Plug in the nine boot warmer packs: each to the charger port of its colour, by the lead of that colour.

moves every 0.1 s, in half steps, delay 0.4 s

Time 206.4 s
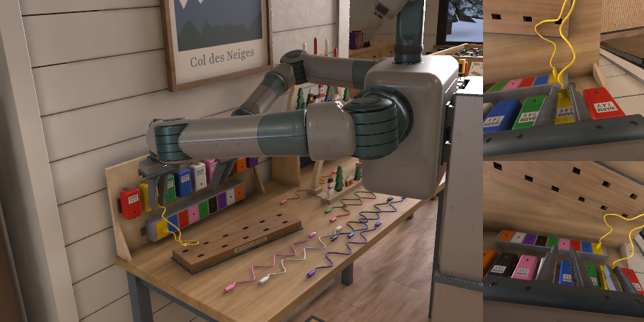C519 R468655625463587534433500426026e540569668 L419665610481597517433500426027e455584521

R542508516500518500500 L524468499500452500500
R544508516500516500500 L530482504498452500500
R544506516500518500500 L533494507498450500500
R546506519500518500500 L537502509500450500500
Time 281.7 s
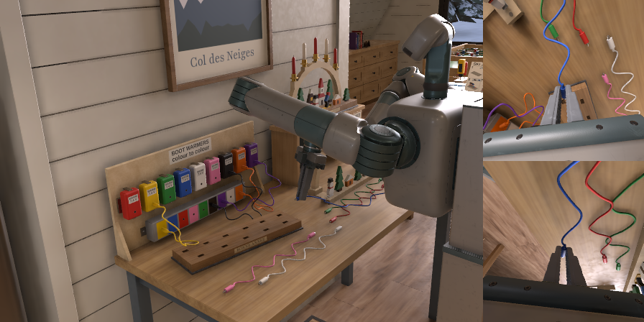C519 R630686679545587520459500591011e650592720 L538675646475597492534500406011e493574600

R393476487500452500500e411466473 L438460453500540500500e466470414
R388482478500452500500 L446470456498538500500
R387484470500452500500 L449478458498538500500
R386488464500450500500 L453482461498538500500
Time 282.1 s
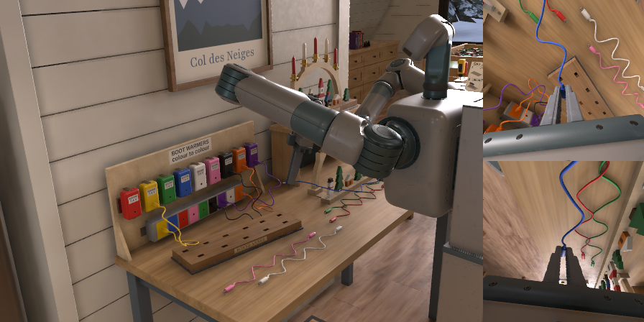C519 R616677681539587531438500578011e638585717 L527659638474597498508501400011e484565582

R387490460500450500500 L455486461500538500500
R385490455500450500500e415486456 L457488462500538500500
R385490454500452502500e424482455 L459492464500538500500
R386490452500452502500e430478454 L458494466500538500500
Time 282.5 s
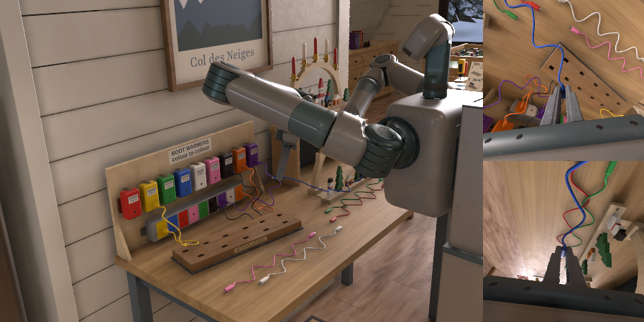C519 R597673677529587541418501557011e620581711 L518653631475597504485500401011e478563567

R388490450500452502500 L460496466500538500500
R388490448500452500500 L460498468500538502500
R388490446500452500500 L460500468500538502500e486508425
R391488444500450500500 L460502466498538500500e490510426
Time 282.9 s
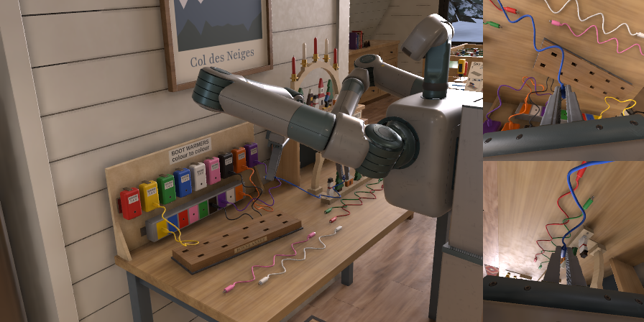C519 R578671669516587547405501531011e604579702 L511651624476597510463500407011e473565552

R393486442500450502500 L458502466498538500500e491514422
R393486442500450502500 L458504466500536500500e493520422
R393486440498452502500 L458504466500536500500e495522423
R395484441498454500500 L458506468500534500500e496522425
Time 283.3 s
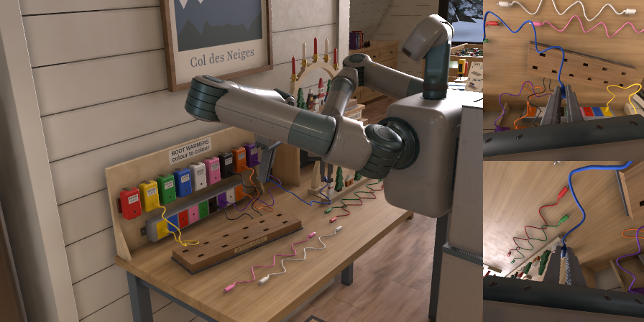C519 R559669660502587550400501503011e593577693 L504650618478596515442500418011e470568538

R399484441500458500500 L458506468500534500500e500522429
R411486447500464502500 L462506470500528500500
R422488453500470502500 L467506473500524500500
R441492463500478502500 L475506480500518500500
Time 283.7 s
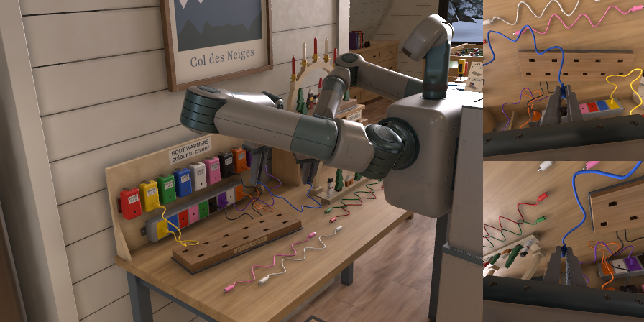C519 R542666650487587548403500474011e585576685 L498650612483597519426500433011e469573524

R455494475500484500500 L482506487500512500500
R474498486 L489504492
L492504497
hold
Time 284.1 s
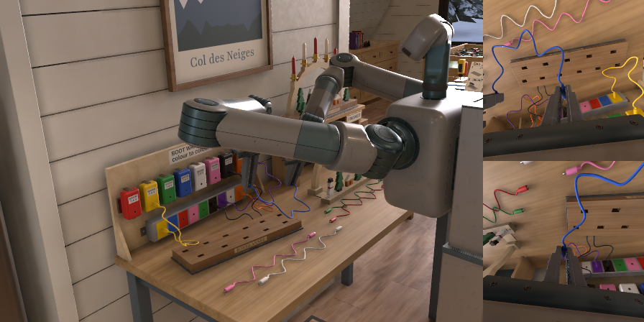C519 R527663641477587544411500455011e580575679 L492651607486597522416500446011e469577513

hold
hold
hold
hold
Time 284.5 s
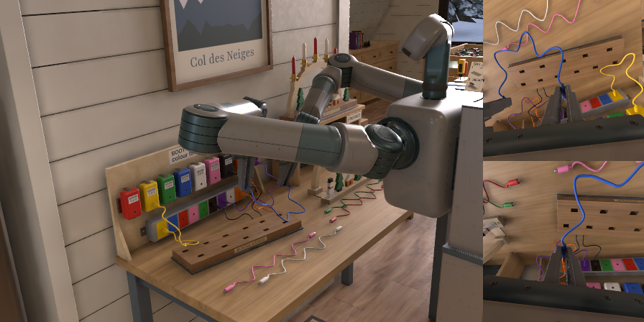C519 R523662638475587543413500450011e578575677 L490651606487597523414500449011e470578511

R498504500
R498506500
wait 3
B500500501
B500504510
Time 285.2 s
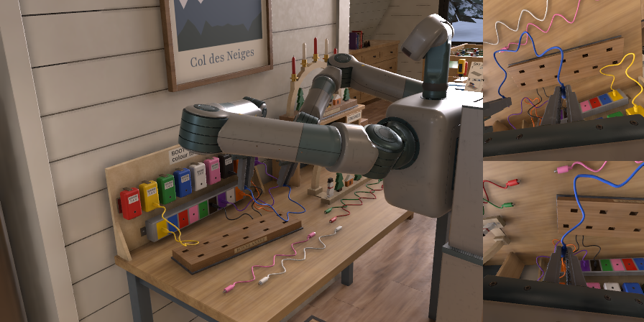C519 R523662638475587543413500450011e578575677 L490651606487597523414500449011e470578511

B500511526
B500519543
B501525556
B501528563
B500528564
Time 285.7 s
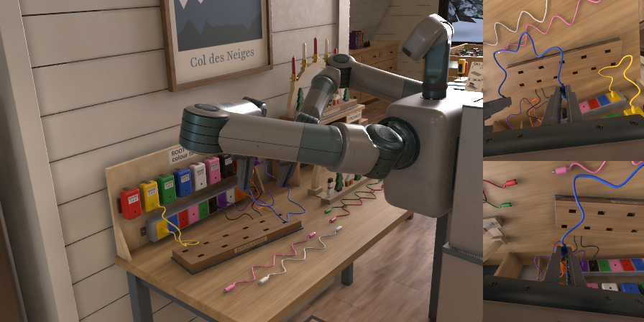C519 R519662634473587542415499447011e573575674 L488651601486597521416499446011e470577505

B498526557
B498521546
B499513531
B500505514
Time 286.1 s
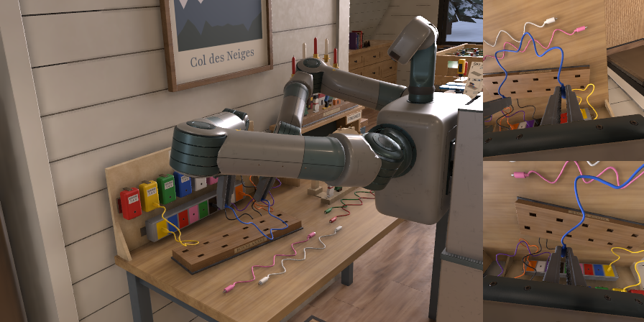C519 R498663603467587537426501433011e545575655 L473652565483597520427501432011e474577470

hold
hold
hold
hold
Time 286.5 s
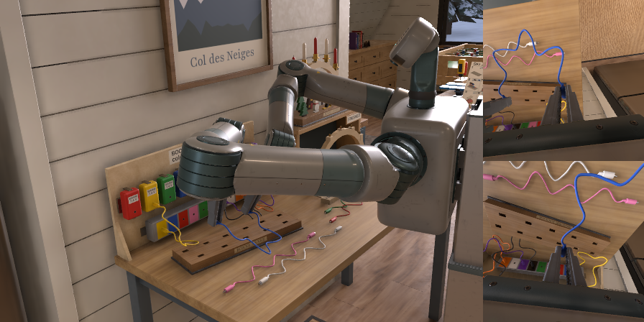C519 R491662586463587534433501426011e533575645 L470651545481596518434501425011e478576454

hold
hold
hold
hold
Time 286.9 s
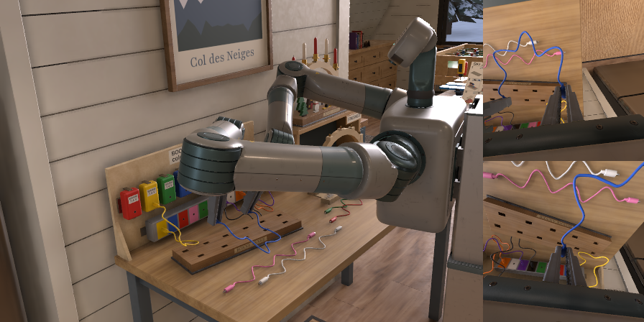C519 R491662587463587534433500426011e533575645 L470651546480596518434500425011e478576454

hold
hold
R480496513 L478502515
R460490527 L453502530
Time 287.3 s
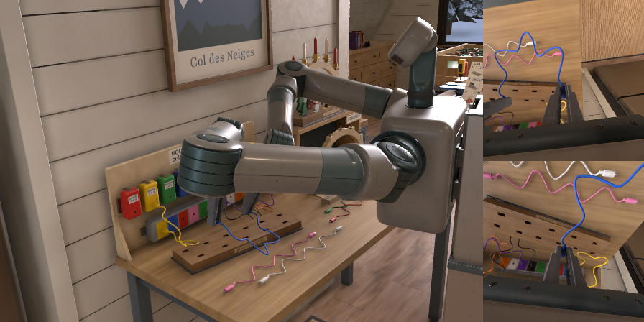C519 R491662587463587534433500426011e533575645 L470651546481597517434500425011e478576454

R431480543 L421502547
R412474552 L399504560e483500536
R399468558 L383502568e479500548
R395466558 L379502570e478500557
